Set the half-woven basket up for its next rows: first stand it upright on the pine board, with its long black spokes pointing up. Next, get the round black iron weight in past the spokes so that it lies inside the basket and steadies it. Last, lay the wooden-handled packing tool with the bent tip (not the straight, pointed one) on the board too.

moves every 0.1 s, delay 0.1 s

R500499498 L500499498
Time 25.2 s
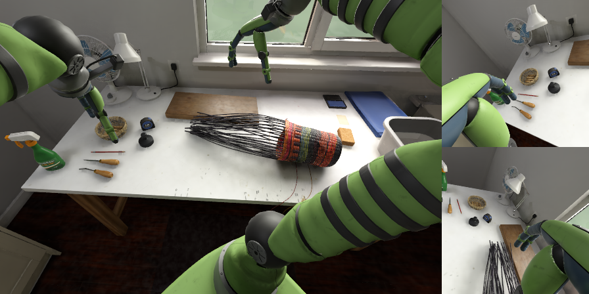C548 R523571386500600500433500574118t515472641i523610644m506610644e579533284 L427587344500600500567500426118t515527641i523390644m506390644e426526229 E458548

E501490
E503466
E505439
E506424
E505433
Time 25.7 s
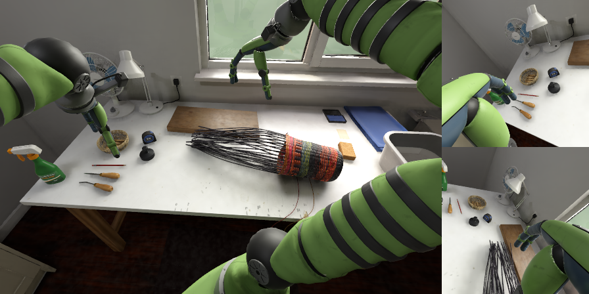C539 R525574385500600500434500575118t515472641i523610644m506610644e580536282 L429590343500600500566500425118t515527641i523390644m506390644e426529228 E459540

hold
hold
hold
hold
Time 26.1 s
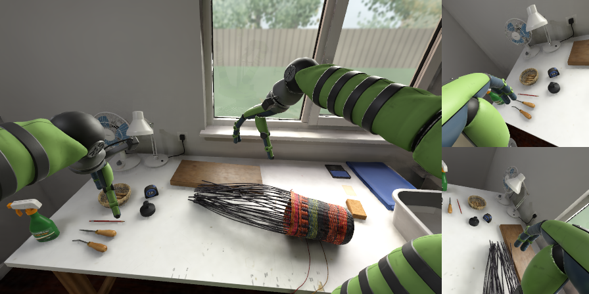C529 R527579383500600500435500576118t515472641i523610644m506610644e580541279 L430594343500600500565500424118t515527641i523390644m506390644e426533228 E460529

hold
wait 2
R504505503500504500500t500504502i500495500m500495500 L493498498502503499500
R510511509499508500500t500510502i500490500m500489500 L486495496504506498500
R519522518497514500500t500510502i500488500m500488500 L476492494508510496500
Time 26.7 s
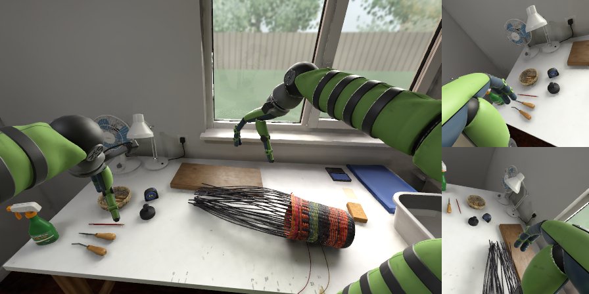C528 R529580385500600499438500578113t515477642i523605644m506605644e580541279 L429594343501600501563500422118t515527641i523390644m506390644e425533227 E460529

R525529525496519501500t500508503i500488500m500488500 L469490493510514495500
R530535529496523501500t500509502i500488500m500488500 L464489492512516494500
R533537531496525501500t500509499i500488500m500488500 L461489492512517494500
R534538532496525501500t500505498i500488500m500488500 L461488491512517494500
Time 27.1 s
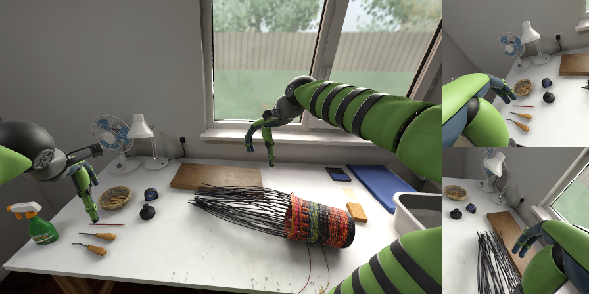C528 R538591394498600494458504591084t515490645i523589644m506589644e575538283 L418590342508599513549507413118t515527641i523390644m506390644e418533216 E460529

R535539533495525500500t500503498i500488500m500488500 L460488492512517493500
R534539533495525500500t500507499i500488500m500488500 L461488492512518493500
R534539533496525500500t500511500i500489500m500489500 L460488493513517493500
R534538533496525501500t500509501i500495500m500495500 L460488493513517494500
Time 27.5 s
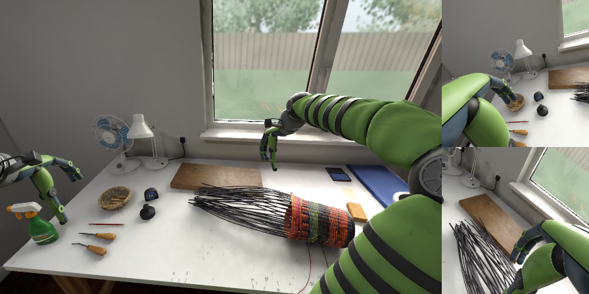C528 R549605405494599489486511598064t515495644i523574644m506574644e569536293 L406587340519595523531516406118t515527641i523390644m506390644e413534208 E460529

R535539532496525501500t500510501i500497500m500496500 L460488493513517494500
R533539530496524500500t500512502 L461489493513518494500
R530540527496522500500t500502501i500497500 L461489494512518494500
R521539519498517500500t500512502i499490498m500495499 L461488494513518493500
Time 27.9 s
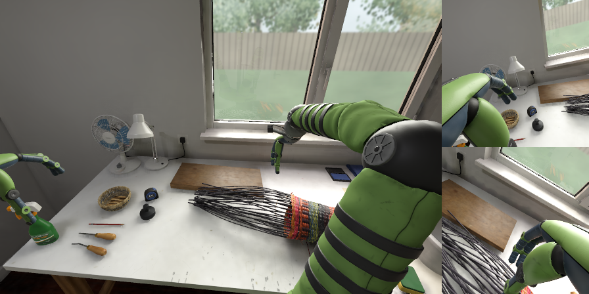C528 R560618416490598485514516598048t515507646i523570644m506570644e563537306 L393583338531590531514529405118t515527641i523390644m506390644e406537206 E460529

R513538511499511500500t500504500i500500499m500501500 L460488494513518493500
R505537502500506500500t500503499i500503500m500501500 L460488493513518493500
R500537497t500499499 L461488493513518494500
R497535494 L461489493513517494500
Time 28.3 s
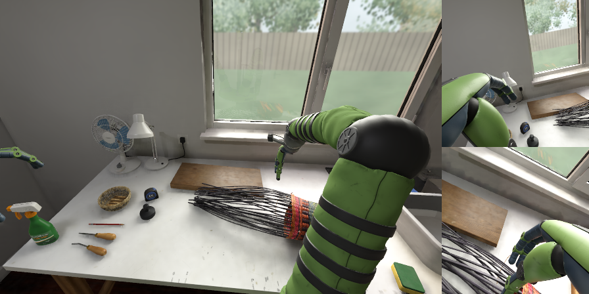C528 R563631419488598485524518595043t515512646i523570643m506570644e561538313 L381578337544582536497542409118t515527641i523390644m506390644e396541210 E460529

R497529494 L461490494512517493500
R498518495 L461490495512517493500
L463490495512517493500
L469492496510515495500
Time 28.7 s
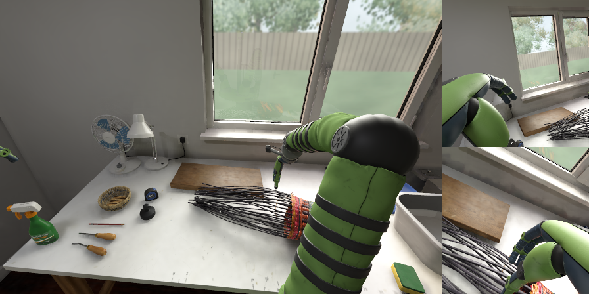C528 R563639417488598485524517595044t515512646i523570643m506570644e560538315 L368574336557573537483555418118t515527641i523390644m506390644e384551218 E460529

L476494496508511496500
L486496497504507497500
L494498497
hold
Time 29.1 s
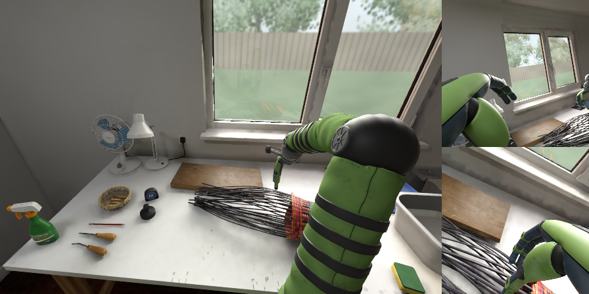C528 R563639417488598485524517595044t515512646i523570643m506570644e561538315 L362573335564568536477561424118t515527641i523390644m506390644e377558224 E460529

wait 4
L501499499
L501498498
R501498498
L501498498
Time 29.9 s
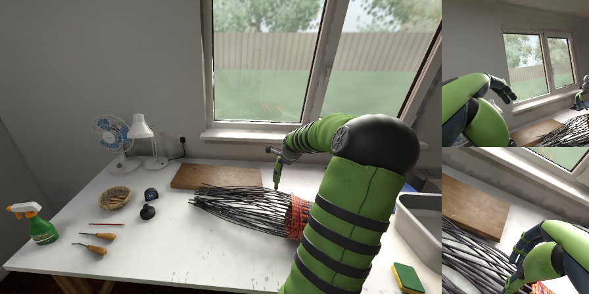C528 R563639417488598485524517595044t515512646i523570643m506570644e561538315 L362573335564568536477561424118t515527641i523390644m506390644e377558224 E460529

hold
R500499499
hold
R500501499t500502500i500498500m500498500
R499508498t500505501m500499500
R498518496t500501500i500499500m500499500
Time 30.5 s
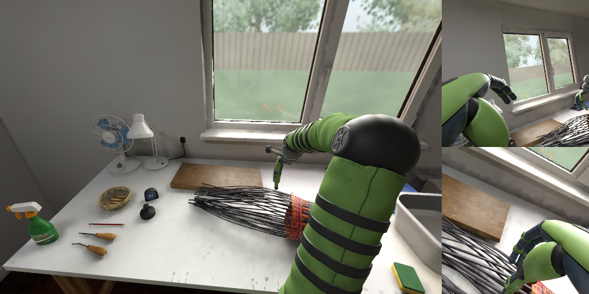C528 R563639417488598485524517595041t515513646i523569643m506569644e561538315 L363572335564568536477561424118t515527641i523390644m506390644e377557224 E460529

R497528495i500499500
R497533495
R497530495
R498525496
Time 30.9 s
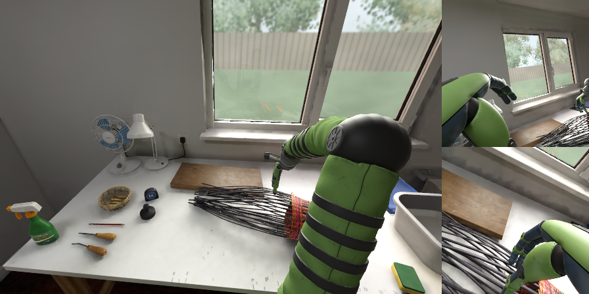C528 R562649416488598485524517595040t515513646i523568643m506569644e559540319 L363572335564568536477561424118t515527641i523390644m506390644e377557224 E460529

R498520496
R499517496
R499512496
hold
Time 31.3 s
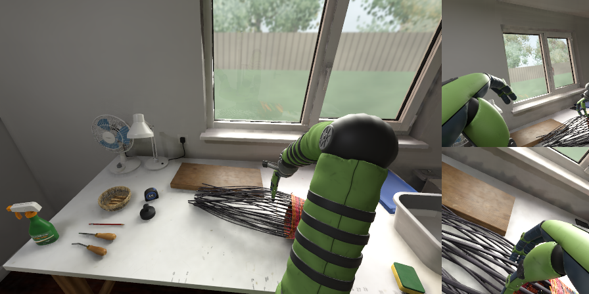C528 R561656415488598485524517596039t515514646i523568643m506568643e559541321 L363572334564568536477561424118t515527641i523390644m506390644e377557224 E460529

hold
Rt499503500i500498500m500498501
Rt500505500i500496500m500496500
Rt500505500m500496500
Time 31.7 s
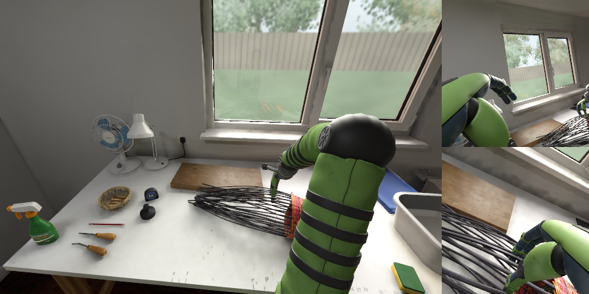C528 R561657415488598486524517596036t515515646i523567643m506567643e559541322 L363572334564568536477561424118t515527641i523390644m506390644e377557224 E460529

Rt500505500i500496500m500495500
Rt499500500i500501500
Rt500499500m500496500
Rm500495500
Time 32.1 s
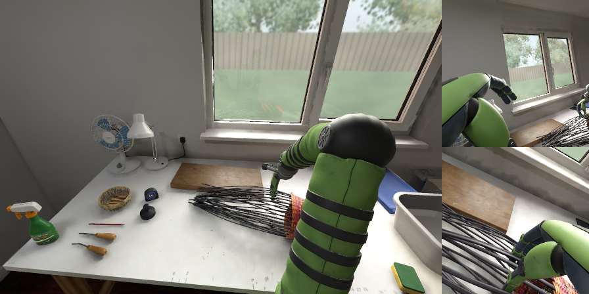C528 R561657415488598486524517596029t515519647i523565644m506562643e559541322 L363572335564568536477561424118t515527641i523390644m506390644e377557224 E460529

hold
Rm500495500
Rm500496500
Rm500496500
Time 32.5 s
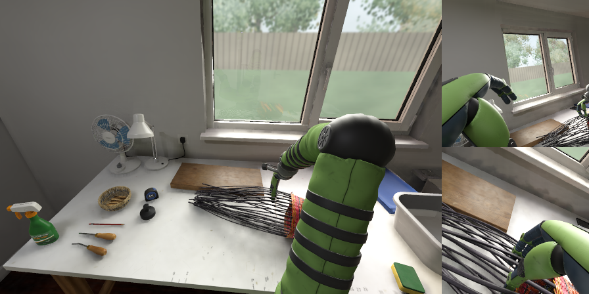C528 R561657415488598485524517596028t515518647i523566644m506557643e558541322 L363572334564568536477561424118t515527641i523390644m506390644e377557224 E460529

Rm500501500
Rt500514501i499492498m500498499
Rt501529499i498484495m500494497
Rt502538496i498479492m499489494
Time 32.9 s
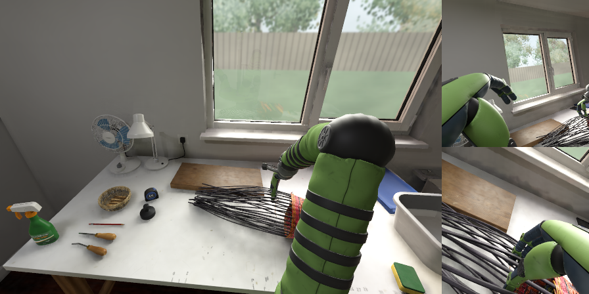C528 R561657415488598485524517595019t515525647i522562643m506555643e558541322 L363572334564568536477561424118t515527641i523390644m506390644e377557224 E460529

Rt502528496m499490495
Rt502525494i498483495m499484495
Rt501524494
Rt501525494i498483495m500485496
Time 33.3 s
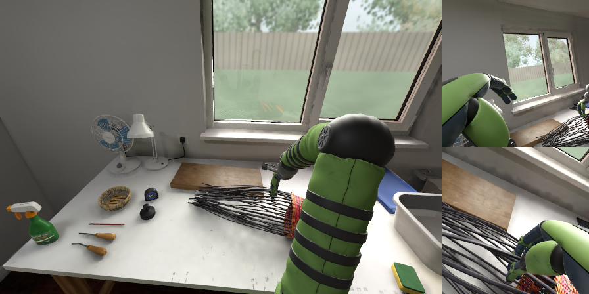C528 R561657415488598485524517595000t516542646i522551640m505545641e558541322 L363572334564568536477561424118t515527641i523390644m506390644e377557224 E460529

Rt502528493i498483493m500487495
Rt502529493m500487495
Rt501530492i497483493
hold
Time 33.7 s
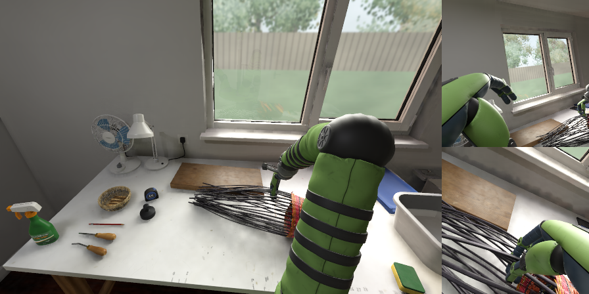C528 R561657415488598485524517595000t516541646i523549641m506542642e558541322 L363572334564568536477561424118t515527641i523390644m506390644e377557224 E460529

Rt500531492i496483493
Rt500532491m498488494
R501494499501500501500t500533491i496483492
R503488499501500504500m498488495
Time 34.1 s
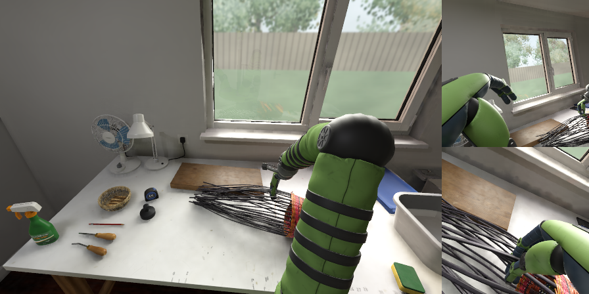C528 R561657415488598485524517595000t517539646i522549642m507540642e558541322 L363572334564568536477561424118t515527641i523390644m506390644e377557224 E460529

R507478498502500508500t499535491i496481491
R510470496503500511500
R511463496504500514500t501534491i495480490
R511460496505500515500i494479490
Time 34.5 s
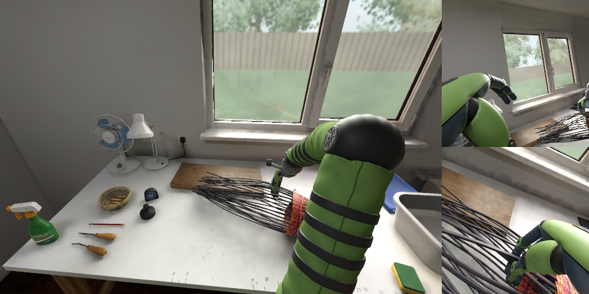C528 R562650414479597487523518596000t515541646i523548642m504539642e561539316 L363572334564568536477561424118t515527641i523390644m506390644e377557224 E460529

R510460497505500516500i497478489
R509461498505500516500
R508462500505500517500
R507462502506500519500
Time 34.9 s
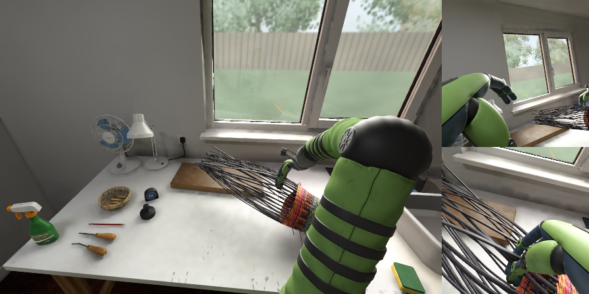C528 R565637414462592492520517597000t514542646i522548643m504538642e563538311 L362572334564568536477561424118t515527641i523390644m506390644e377557224 E460529

R506462505506500521500i496478488
R503463507507500522500
R502463509507500522500
R500464510507500523500
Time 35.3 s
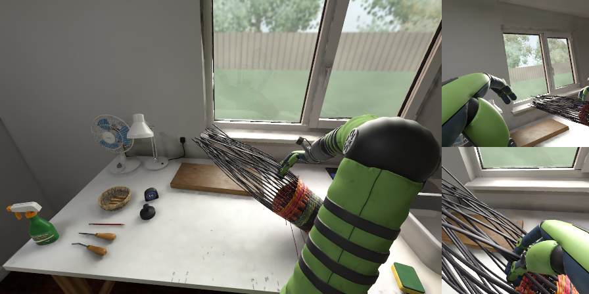C528 R565624417441581498516515598000t515542646i524548642m504538642e564539312 L362572335564568536477561424118t515527641i523390644m506390644e377557224 E460529

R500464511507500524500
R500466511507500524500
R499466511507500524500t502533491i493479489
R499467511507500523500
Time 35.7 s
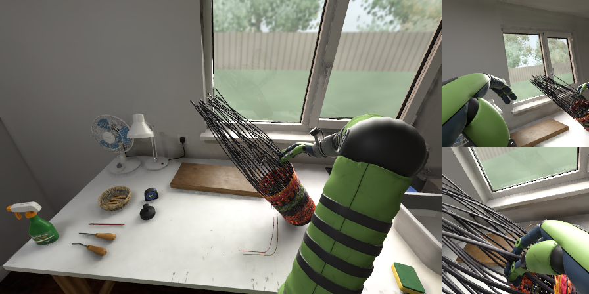C528 R564612421422562503513511599000t515542646i524547642m504538642e564541318 L362572335564568536477561424118t515527641i523390644m506390644e377557224 E460529

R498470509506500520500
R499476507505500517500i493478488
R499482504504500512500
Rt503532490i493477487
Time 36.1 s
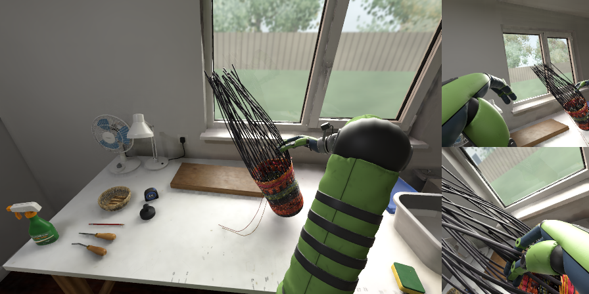C528 R562601425410543506510508599000t514544645i523547643m504538642e565543322 L363572335564568536477561424118t515527641i523390644m506390644e377557224 E460529

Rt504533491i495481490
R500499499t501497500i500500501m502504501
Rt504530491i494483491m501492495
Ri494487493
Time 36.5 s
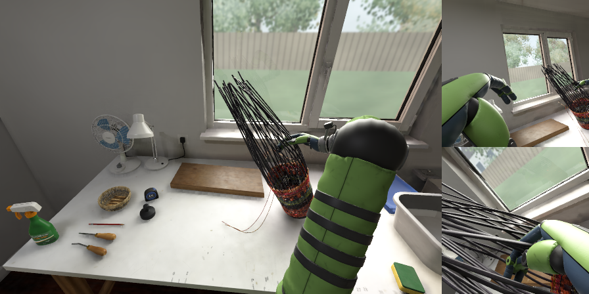C528 R562600425408540507510507599000t516555644i524542641m505535640e565543323 L362572335564568536477561424118t515527641i523390644m506390644e377557224 E460529

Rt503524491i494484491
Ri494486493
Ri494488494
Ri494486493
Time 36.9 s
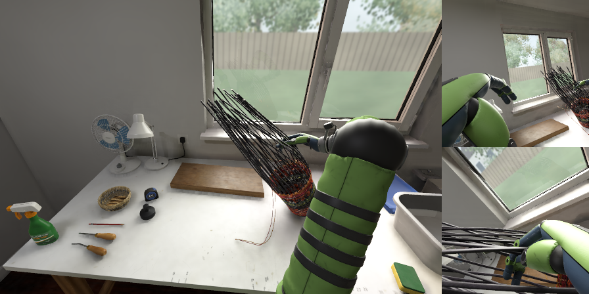C528 R562600425408539506510507599000t517557643i523540640m506534639e565543323 L363572334564568536477561424118t515527641i523390644m506390644e377557224 E460529

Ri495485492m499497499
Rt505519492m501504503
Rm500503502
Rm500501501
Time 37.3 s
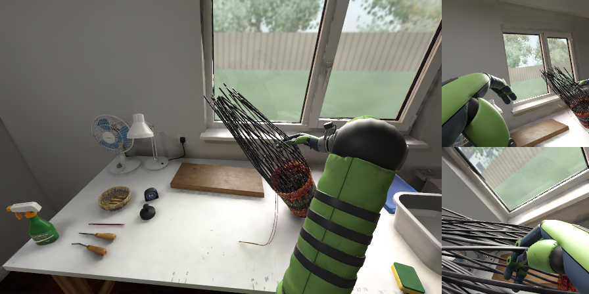C528 R562600425408539507510507599000t515561642i523540640m505530637e565543323 L363572334564568536477561424118t515527641i523390644m506390644e377557224 E460529

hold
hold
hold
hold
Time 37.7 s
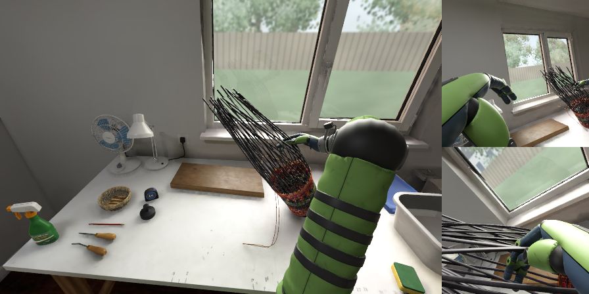C528 R562600425408539506510507599000t514561641i523539640m505530638e565543323 L362572334564568536477561424118t515527641i523390644m506390644e377557224 E460529

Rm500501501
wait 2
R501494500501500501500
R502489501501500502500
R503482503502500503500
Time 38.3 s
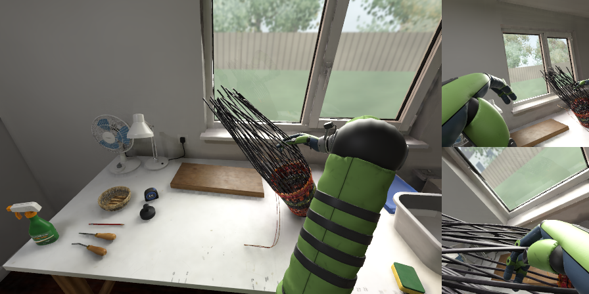C528 R562600426408539507510507599000t514561641i523539640m505530638e565543323 L362572334564568536477561424118t515527641i523390644m506390644e377557224 E460529

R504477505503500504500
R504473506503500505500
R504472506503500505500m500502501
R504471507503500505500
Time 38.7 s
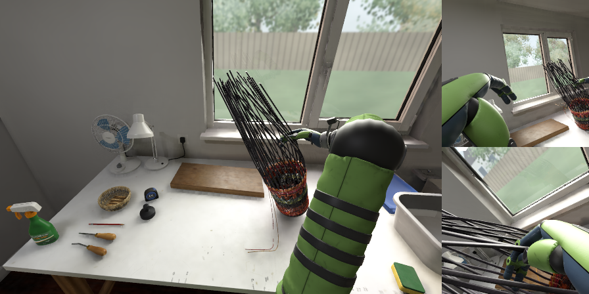C528 R563592428406534507510505599000t514561641i523539640m505530638e565544324 L362572334564568536477561424118t515527641i523390644m506390644e377557224 E460529

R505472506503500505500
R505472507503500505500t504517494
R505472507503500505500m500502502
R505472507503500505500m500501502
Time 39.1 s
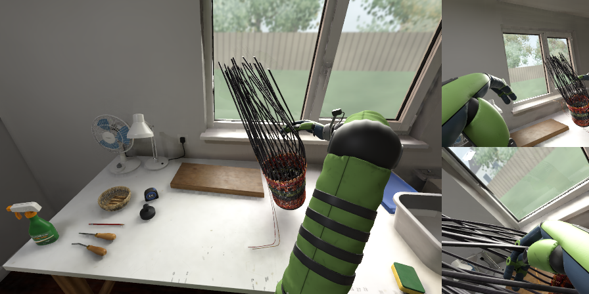C528 R565583431404528508509503600000t514563641i523539640m505531638e565545326 L363572334564568536477561424118t515527641i523390644m506390644e377557224 E460529

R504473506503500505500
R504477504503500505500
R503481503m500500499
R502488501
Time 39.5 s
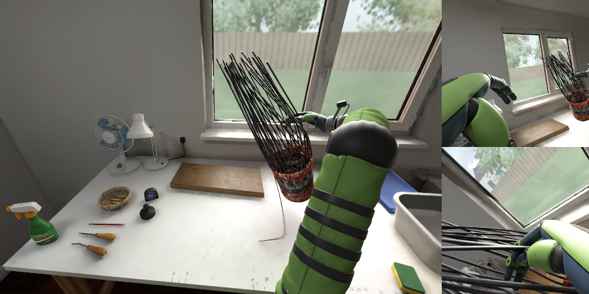C528 R566575433403522509509501600000t514564641i523538640m505532639e566546327 L363572334564568536477561424118t515527641i523390644m506390644e377557224 E460529

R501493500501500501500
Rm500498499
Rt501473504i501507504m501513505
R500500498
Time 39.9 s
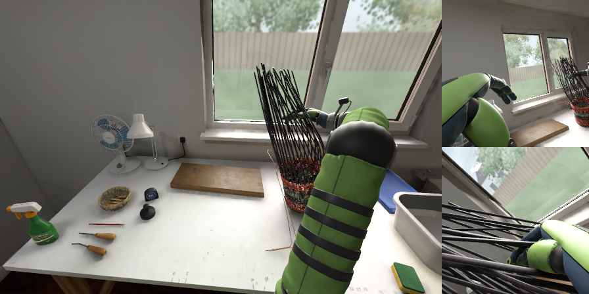C528 R567572434403521509509500600000t514565641i522538639m505531638e566546328 L363572335564568536477561424118t515527641i523390644m506390644e377557224 E460529

hold
R500500498i499502501m501511506
Rt502519494i494483490m500498500
Rt502511497i495486493m500500502
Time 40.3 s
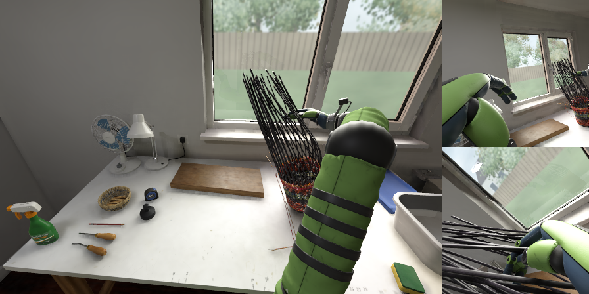C528 R566573434403521509509500600000t515557642i524544643m505533638e566546328 L362572335564568536477561424118t515527641i523390644m506390644e377557224 E460529

Rt501502500i497491496m500502503
Rt502497500i498493497
R500499499500501500500
R502502501500502500500
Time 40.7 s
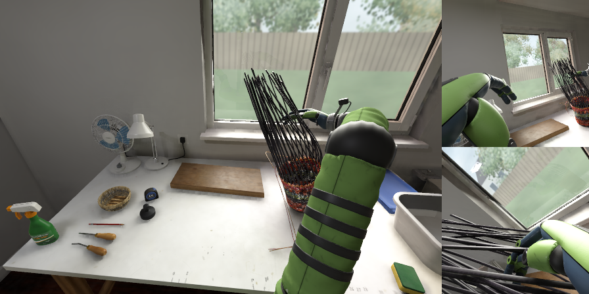C528 R566573434403521509509500600000t515558642i523542642m505532639e566546328 L362572335564568536477561424118t515527641i523390644m506390644e377557224 E460529

R505505504500503499500m501504502
R510511508500505499500
R513514511500507498500
R515517513500509499500t499480503i500502501m501513505
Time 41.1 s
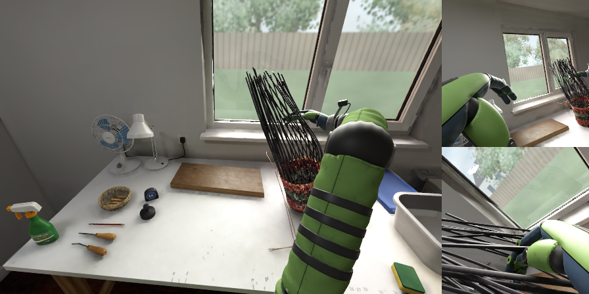C528 R569576437403522514514500599000t516558642i524543642m505531638e566547329 L362572335564568536477561424118t515527641i523390644m506390644e377557224 E460529

R516517513500509499500t501500500i497493497m500504503
R518517512500509499500
R520515511500508499500t501501500
R521513509500508499500t501500500
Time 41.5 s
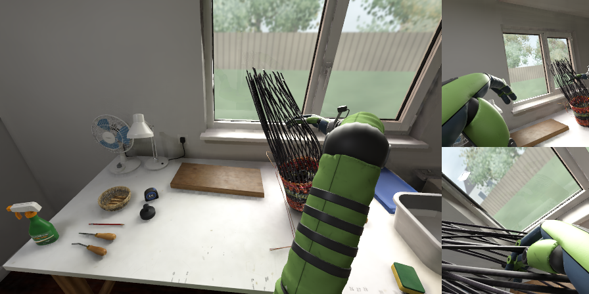C528 R575582442406523523524500597000t515558642i523543642m505532639e566549331 L362572335564568536477561424118t515527641i523390644m506390644e377557224 E460529

R522512507500507500500
R523511506500507501500t501501500i497492497
R524510504500506501500t502503499i497491495m500502501
R525508503501506501500t502504499i497490495
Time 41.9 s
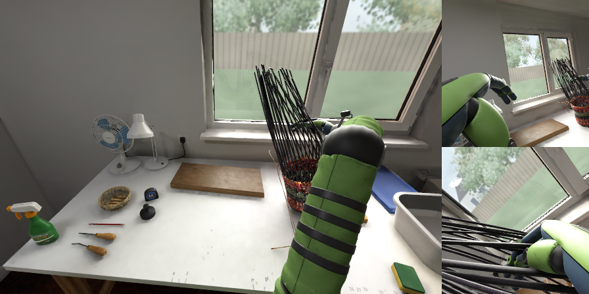C528 R583586446408523531532500595000t515558642i523543643m505532639e568551334 L362572334564568536477561424118t515527641i523390644m506390644e377557224 E460529

R525508502501506501500t502505499
R525507500501505502500i496491496
R524506498501504502500t502506498i496491496
R523505497501503502500
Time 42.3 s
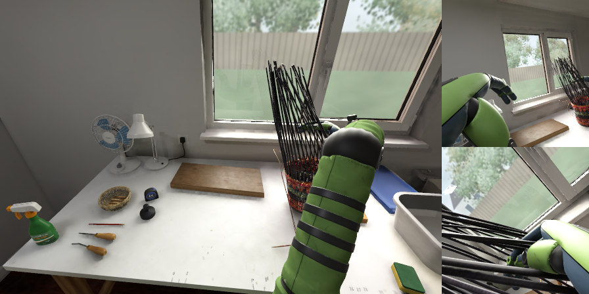C528 R591589447409521536537500593000t515560642i523542642m505532639e570554337 L362572334564568536477561424118t515527641i523390644m506390644e377557224 E460529

R520504496501503502500t502506498i497489495m500501501
R519503495t502507498
R518503493501502502500
R518502492501501502500
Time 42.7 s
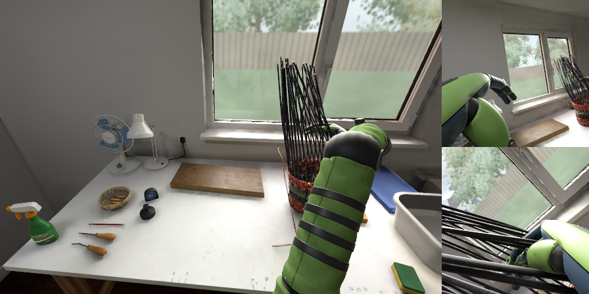C528 R598591446410519539540500592000t515560642i524541641m505533639e572556339 L362572335564568536477561424118t515527641i523390644m506390644e377557224 E460529

R518502491501501503500
R518502491501501503500
R518502490t502507497
R518502490501501502500
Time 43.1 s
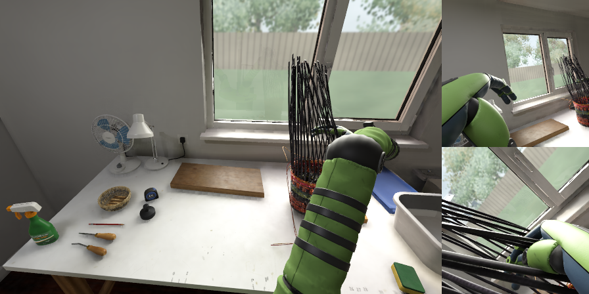C528 R604592444410516540541500591000t515560642i524541641m505533639e575559340 L362572335564568536477561424118t515527641i523390644m506390644e377558224 E460529

R518501490501500502500t502508497
R518501490501500503500t502510497i495490495m501500500
R518501490501500503500
R518501490t502511497i496488494
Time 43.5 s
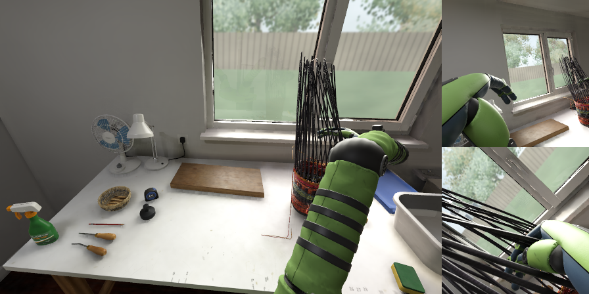C528 R610593441409514540541501591000t516561642i523543642m505531638e578561341 L362572335564568536477561424118t515527641i523390644m506390644e377558224 E460529

R517501490502501502500t502510496i496486492m500501500
R516501491t501512495i495485492m499500500
R514502491501500502500t497475504i499504503m501513505
R511500494
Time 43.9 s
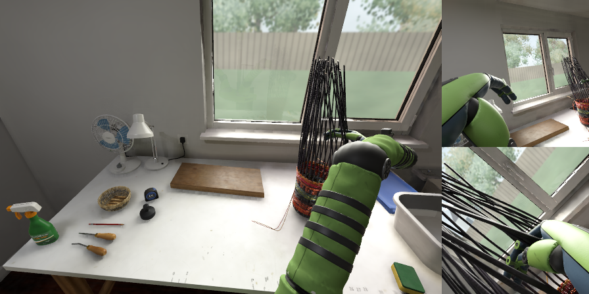C528 R616593438410511541541500591000t514559642i524540641m505533639e581564341 L362572335564568536477561424118t515527641i523390644m506390644e377558224 E460529

hold
hold
Ri499501500
hold
